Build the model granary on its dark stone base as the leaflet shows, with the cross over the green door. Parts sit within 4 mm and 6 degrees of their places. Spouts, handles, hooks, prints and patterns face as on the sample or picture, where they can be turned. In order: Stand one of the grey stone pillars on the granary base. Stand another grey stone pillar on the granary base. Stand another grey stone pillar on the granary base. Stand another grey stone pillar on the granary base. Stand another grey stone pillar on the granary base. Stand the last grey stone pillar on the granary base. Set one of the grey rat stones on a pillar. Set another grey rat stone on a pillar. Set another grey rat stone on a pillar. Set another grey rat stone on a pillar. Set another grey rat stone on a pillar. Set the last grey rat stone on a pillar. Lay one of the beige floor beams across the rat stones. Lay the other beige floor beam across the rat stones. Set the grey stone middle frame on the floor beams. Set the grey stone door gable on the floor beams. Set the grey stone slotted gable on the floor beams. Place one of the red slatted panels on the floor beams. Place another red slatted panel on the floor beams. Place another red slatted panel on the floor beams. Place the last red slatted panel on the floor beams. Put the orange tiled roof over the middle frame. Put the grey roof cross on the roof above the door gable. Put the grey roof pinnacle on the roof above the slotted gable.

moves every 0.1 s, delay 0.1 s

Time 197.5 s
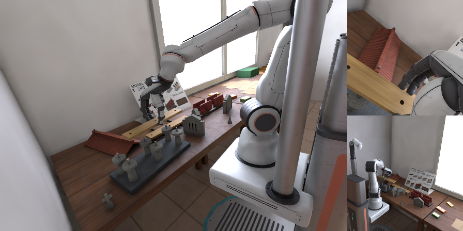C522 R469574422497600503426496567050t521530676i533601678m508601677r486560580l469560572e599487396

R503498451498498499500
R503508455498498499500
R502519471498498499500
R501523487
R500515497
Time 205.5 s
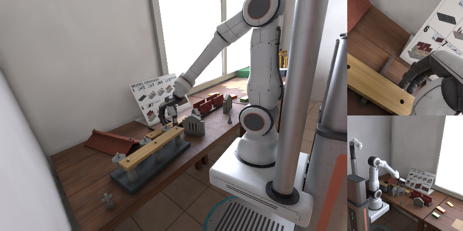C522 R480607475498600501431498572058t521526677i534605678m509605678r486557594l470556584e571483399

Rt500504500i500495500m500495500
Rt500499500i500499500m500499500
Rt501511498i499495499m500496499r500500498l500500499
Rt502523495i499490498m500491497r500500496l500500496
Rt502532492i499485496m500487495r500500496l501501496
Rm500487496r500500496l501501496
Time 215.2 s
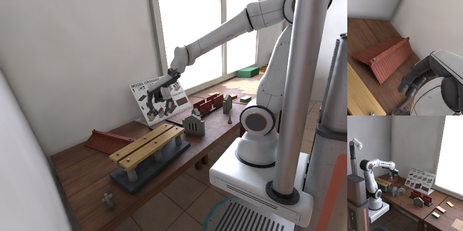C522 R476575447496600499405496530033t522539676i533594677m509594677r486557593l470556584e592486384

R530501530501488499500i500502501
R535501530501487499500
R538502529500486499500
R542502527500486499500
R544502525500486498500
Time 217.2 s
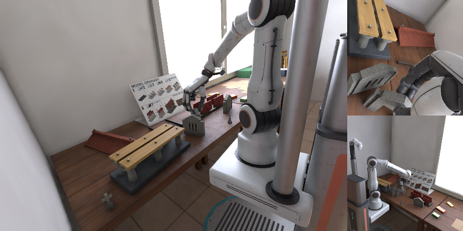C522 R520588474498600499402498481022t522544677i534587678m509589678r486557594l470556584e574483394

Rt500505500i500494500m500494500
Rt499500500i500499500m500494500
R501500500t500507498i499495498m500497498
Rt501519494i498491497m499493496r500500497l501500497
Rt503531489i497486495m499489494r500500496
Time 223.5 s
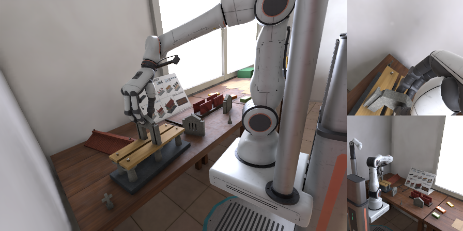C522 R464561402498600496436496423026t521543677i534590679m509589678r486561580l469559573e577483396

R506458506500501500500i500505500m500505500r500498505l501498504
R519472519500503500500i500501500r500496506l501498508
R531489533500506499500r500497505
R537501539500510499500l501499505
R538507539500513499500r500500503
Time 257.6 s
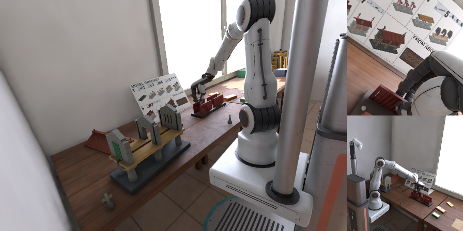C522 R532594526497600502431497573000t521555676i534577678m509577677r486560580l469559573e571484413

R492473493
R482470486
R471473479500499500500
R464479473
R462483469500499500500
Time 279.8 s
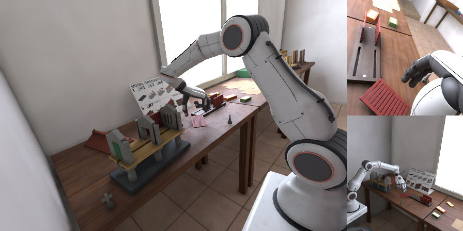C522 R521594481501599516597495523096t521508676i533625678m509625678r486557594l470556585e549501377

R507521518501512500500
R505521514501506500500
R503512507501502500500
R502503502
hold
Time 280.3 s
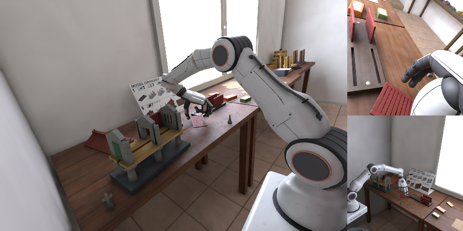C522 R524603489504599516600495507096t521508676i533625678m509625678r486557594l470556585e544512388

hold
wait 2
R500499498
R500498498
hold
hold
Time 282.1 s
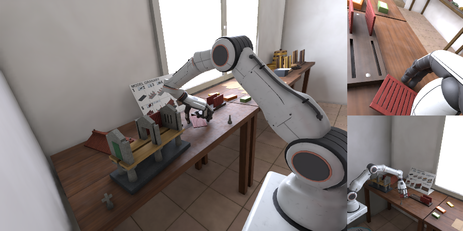C522 R524610487502598517600497507095t521508676i533625678m509625678r486557594l470556585e544512388

Rt500506500i500495500m500495500
Rt500505500i500495500m500495500
Rt500505500i500495500m500495500
Rt500505500i500495500m500495500
Rt500499500i501500500m500495500
Rt500504500i500499500m500499500r500500499
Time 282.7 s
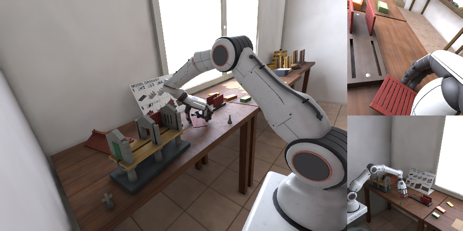C522 R524610487502599517600497507080t521515676i534616678m509616678r486557594l470556585e544512388

Rt500512500i500495500m500497500r500501496l500500497
Rt501519499i499492500m500494499r500500496l501500496
Rt501519499m500493499r500500496l501501496
Rt501519498i499490499m500491498r499500496l501501496
Rr499500496
Rr500501496l500501497
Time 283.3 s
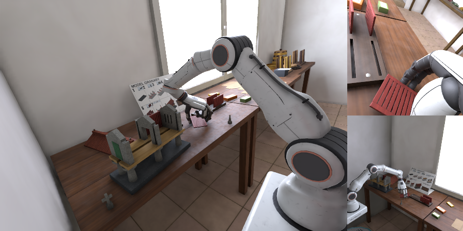C522 R524610487502599517600497507077t522517677i534616678m509616678r486557588l470556580e544512388

Rr500501496l500501497
hold
R500498500r500501496l500501497
R500491500
R502484498500501500500l500501497
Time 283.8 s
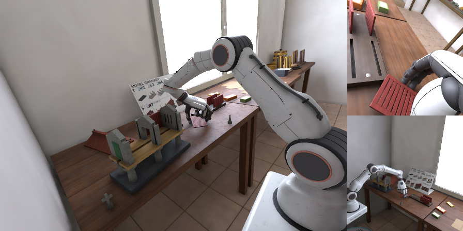C522 R524610487502599517600497507077t522517677i534615678m509616678r486558583l469558575e544512388

R508481490499505501500r499502498l500501498
R514483482498510502500
R518489479498514503500
R519496477497516503500
R519500477496517503500
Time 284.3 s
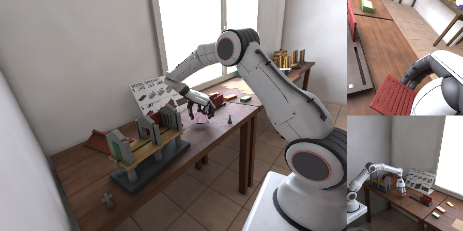C522 R529602481501599515600500494077t522517677i534615678m509616678r486560580l469559572e548507385

R519501477496517503500
R520502476497517503500
R520502476497517503500
R519501476497517504500
R520501477497516504500
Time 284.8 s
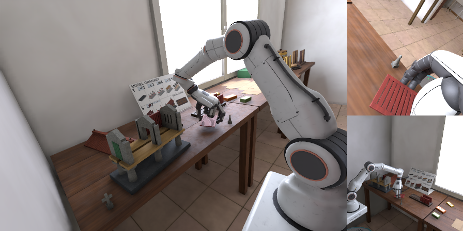C522 R539603468499599511593505463077t522517677i534615678m509616678r486560580l469559572e554503383

R520501476498516504500
R520502476498517504500
R519504476498517504500
R519506477498515504500
R515510482499510503500
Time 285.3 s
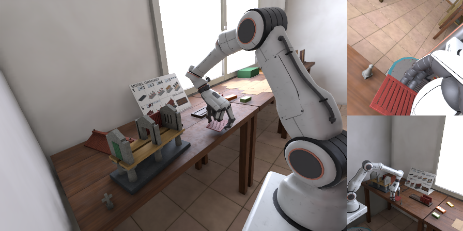C522 R549605455494599509575511435077t522517677i534615678m509616678r486560580l469559572e562497379

R510513488499505501500
R505509494499502500500
hold
R500499499
hold
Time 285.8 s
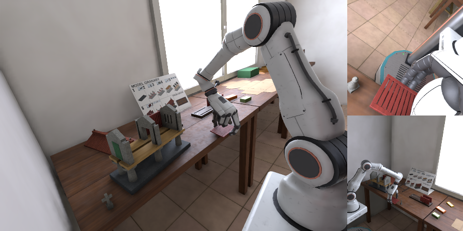C522 R554609450492599509568512428077t522517677i534615678m509616678r486560580l469559572e565496377

hold
R500501500
R500503500501500500500
R500503500
R500503499
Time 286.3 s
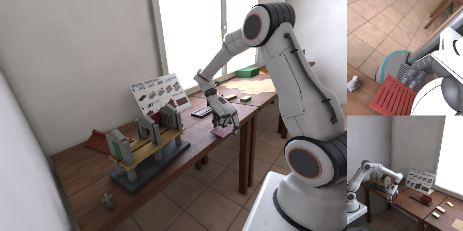C522 R554611450492599510568513428077t522517677i534615678m509616678r486560580l469559572e564496377

R500504499
R500504499
R500503499
R500503499
R500499499
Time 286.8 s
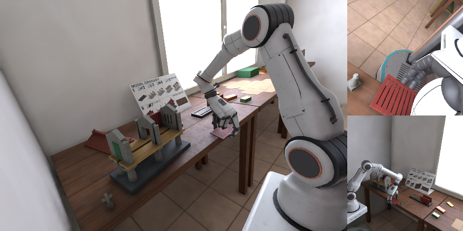C522 R553613450492599510568513428077t522517677i534615678m509616677r486560580l469559572e564497378

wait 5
Rt500515499i500493500m499493500
Rt500506500i500497500m500497500
Rt500499500i500501500m500501500
R501500500t500499500
Rt500498500i500502500m500502500
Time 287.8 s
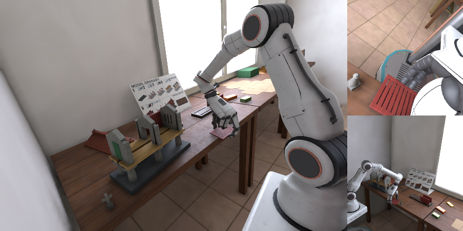C522 R553612450492599510568513428080t521515677i534617678m509617678r486560580l469559572e564496378

Rt500498500i500502500m500502500
R500499499t500495500i500505500m500505500r500499501l500499501
Rt500495500i500505500m500505500r500500505l501498505
Rr500499505l501498504
Rt500499500r500498510l501498507
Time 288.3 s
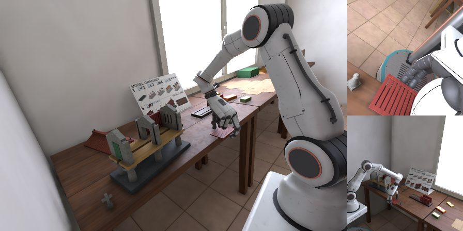C522 R553612450492599510568513428091t521510677i534622678m509622678r486560583l469558575e564497378

Rl500499505
R500495499r500499507l500500504
R500489499l501500502
R500484500r500500502l501500502
R501483500l501500502
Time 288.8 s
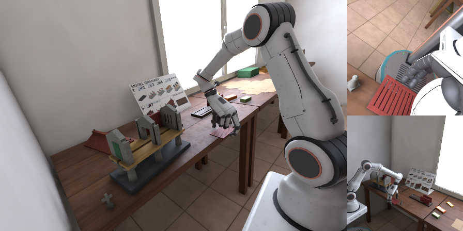C522 R553610450492599510568513428092t521510677i534623678m509623678r486557593l469556582e564496377

R501490499l500500502
hold
R500500499l501499501
R500499500l501499501
Rt500502500i500498500m500498500
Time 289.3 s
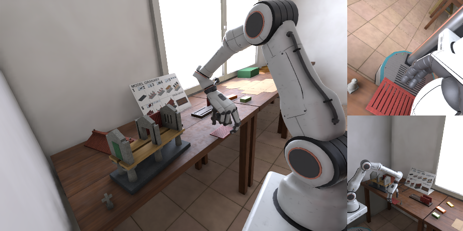C522 R553606450492599510568513428092t521510677i534623678m509623678r486557594l470556584e565495376

R502497497502500502500t500508500i500493500m500492500
R503495495504500504500t500512500i500488500m500488500
R504493495506500505500t500511500i500488500m500488500
R505494495506500506500t500510500i500488500m500488500
R506495494506500506500t500509500i500487500m500488500
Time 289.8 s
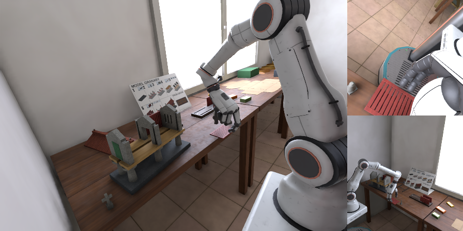C522 R554604449486598516567522429067t521522677i534610678m509610678r486557594l470555585e567492371

R506496494506500506500t500509500i500487500m500488500
R505497493506500507500t500510500i500488500m500488500
R506497493506500507500t500510500i500494500m500495500
R506497494507500506500t500501500i500498500m500499500
R505497494507500506500t500504499i499497499m500497499r500500499l500500499
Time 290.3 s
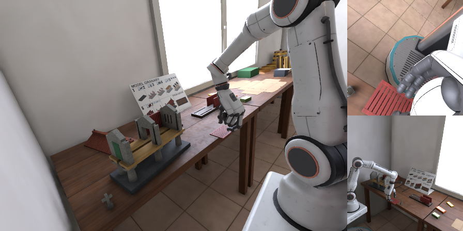C522 R556603446474592528563538433036t521536677i534593678m509594678r486557594l470555585e573487358

R505498493506500506500t500501500i500499500m500498500r500500501l501500500
R506498493506500506500t500505500
R506499493506500506500t500502500i500499500m500499500r500500501
R505499493506500506500t500509498i499496499m500495499r500500497l500501497
R506499494506500506500t500502500i500501500m501500500r500500499l499500500
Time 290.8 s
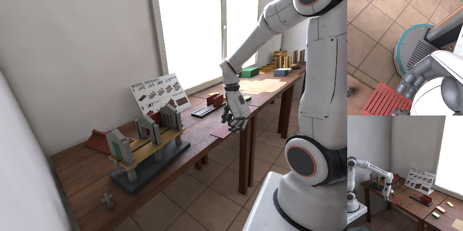C522 R558602443463584540558554439030t522540676i534591678m509592678r486557594l470555585e578484346

R506499494507500507500i500502500m500502500l500500501
R506499493507500507500r500500502
R505500493506499506500r500500501
R505501493506499506500
R505502494505500505500
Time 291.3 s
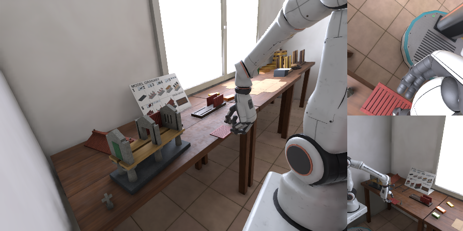C522 R561601441453573550550568447030t521541677i533592678m509593678r486557594l470556585e580483333

R505503494505500505500
R505504495505500505500
R504506496503500503500
R501509498
R500511500
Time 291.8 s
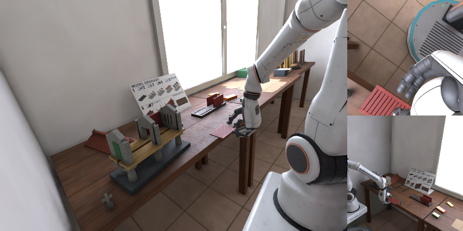C522 R563603439447564555544576453030t521541677i533592678m509593678r486557594l470556585e581483327

R500511500
R500511500
R500511499
R500510500
R499510501
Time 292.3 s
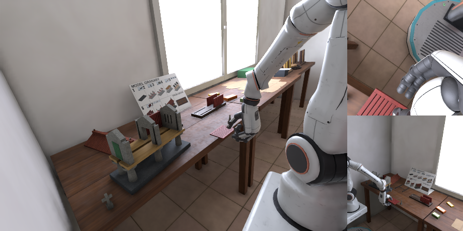C522 R562610438447565555544576453030t521541677i533592678m509593678r486557594l470556585e580483331

R497509503
R495507504
R493503506
R492500507
R492499508
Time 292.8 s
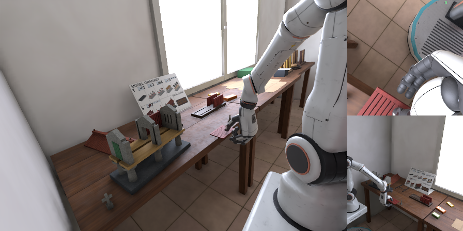C522 R560613441448565555544576453030t521541677i533592678m509593678r486557594l470556585e580483336

R493500508
R493499508
R493496507
R495493504
R498490502
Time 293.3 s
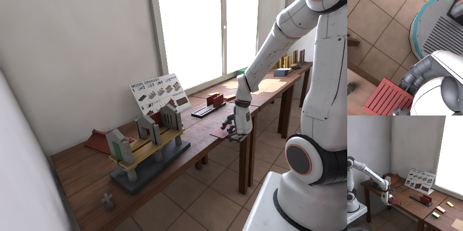C522 R556613445448565555545576452030t521541677i533592678m509593678r486557594l470556585e580483340

R499489502
R498489502
R498489501
R498488502
R498489502
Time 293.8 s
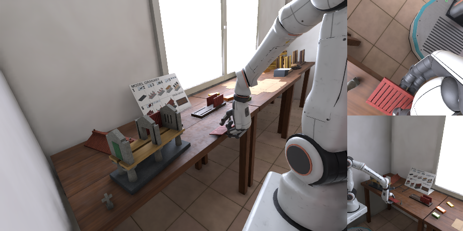C522 R555607446448565555544576452030t521541677i533592678m509593678r486557594l470556585e580483338

R498490502
R499494500
hold
hold
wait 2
R502498499t500505500i500496500m500496500
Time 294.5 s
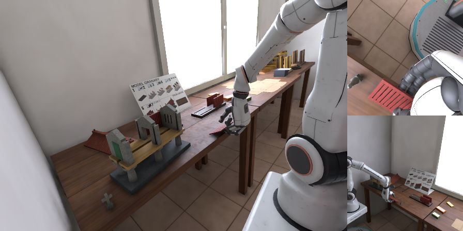C522 R554603447448565555544576453030t521541677i533592678m509593678r486557594l470556585e580483336

R503498497
Rt500505500i500496500m500496500
R501499499t500504500i500495500m500496500
Rt500504500m500496500
Rt500504500i500495500m500495500
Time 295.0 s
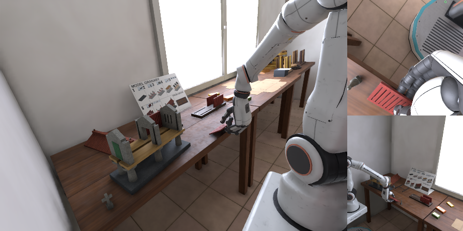C522 R555603446447565555544576453018t522548677i534586678m509587678r486557594l470556585e580483335

Rt500504500i500495500m500495500
Rt500504500i500495500m500495500
Rt500504500i500495500m500495500
Rt499504500i500495500m500495500
Rt499504500i500495500m500495500
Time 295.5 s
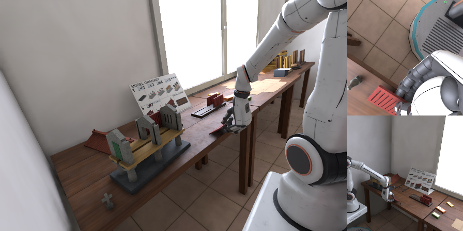C522 R555603446447565555544576453005t522553677i534579678m509580678r486557594l470556585e580483335

Rt500504498i499498499m500498499
Rt501514495i498494497m499495497r500501497l500500497
Rt503523491i498491496m499491495r500500496l501500496
Rt503525491i498489496m499490495r500500496
Ri498488496m500489495r500500496l501501496
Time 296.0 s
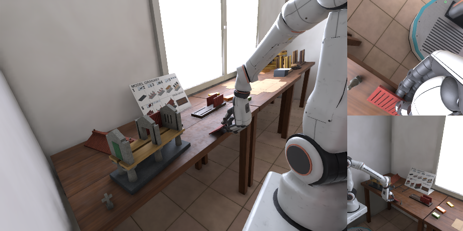C522 R555603446448565555544576453001t521556676i534577678m509578678r486557591l470556582e580483335

Rr500500496
Ri497488495r500500496l501501497
R500498500r500501496l500501497
R500490500
R500479499m498489494r499501496l500501497
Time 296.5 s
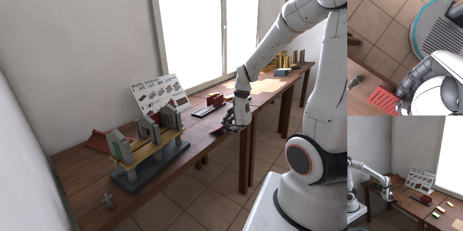C522 R555602446448565555544576452000t522556676i533577678m510578678r486558585l470557577e580483335

R500465500500499500500
R499454500500497500500r499501497l500501497
R498451499499491498500
R497453499497486497500t503523491r500502498l500501498
R495460498497483496500
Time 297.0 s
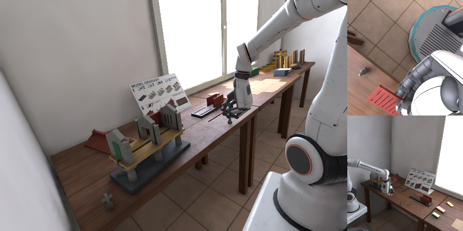C522 R555580445444567549550574456000t521556676i533577678m508578677r486559581l469559573e581483326

R494467497497481496500
R492470496497481496500
R491472494498481495500
R489475492499481495500
R486477490499481496500
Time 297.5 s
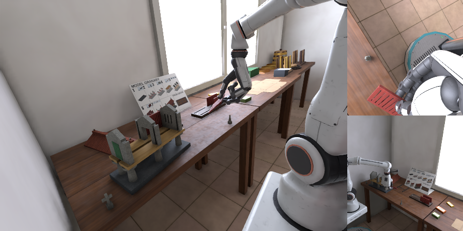C522 R551563441438574525569567473000t522556676i533577678m508577677r486560580l469559572e581483328

R484480487499481495500
R482484485499482495500
R480487484499482495500
R480489483500481495500
R479490483500481496500
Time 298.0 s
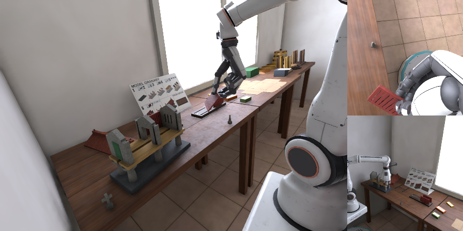C522 R541554432441581502581559498000t522556676i533577678m508577677r486560580l469559572e582483328

R478490483500482496500
R478491483501482495500
R477491483501482495500
R477490484501482496500
R476490484502481496500
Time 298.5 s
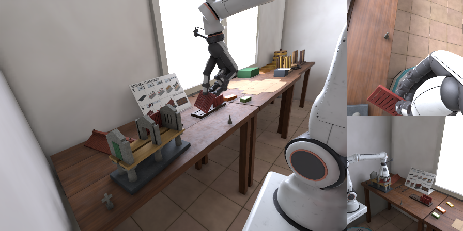C522 R530550422452586484582551528000t522556676i533577678m508577677r486560580l469559572e584483327

R476491484502482496500
R475491485502482497500
R474491486502482497500
R475490487503482497500
R474490487504482497500
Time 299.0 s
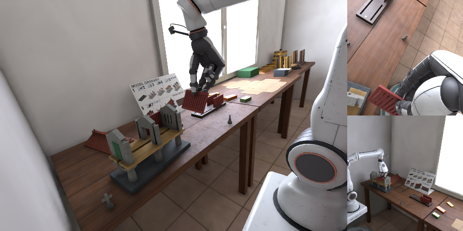C522 R517545414467591474571542557000t522556676i533577678m508577677r486560580l469559572e584483329

R474491487504482498500
R473491489504482498500
R473490489504482498500
R473490489504483499500
R473490489504482499500
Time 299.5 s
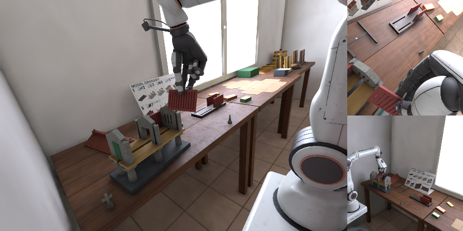C522 R502540407483595472548532581000t522556676i533577678m508577677r486560580l469559572e583483332

R473491490504482499500
R475492492504483500500
R485494495503490501500
hold
hold
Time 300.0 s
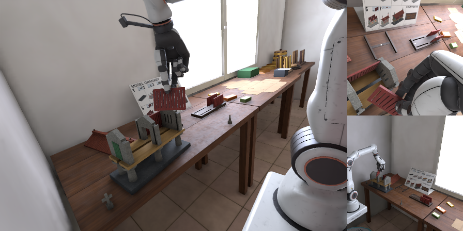C522 R491536403493597476525525593000t522556676i533577678m508577677r486560580l469559572e580483334

hold
hold
hold
R501500501
hold
R501500500
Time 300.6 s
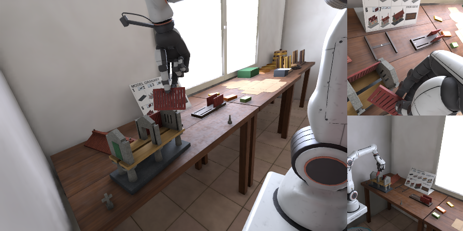C522 R491536403492597476525526593000t522556676i533577678m508577677r486560580l469559572e580483334

hold
hold
R489496497502492499500
R477492493504484499500
R472491492505482499500
R472490493506482500500
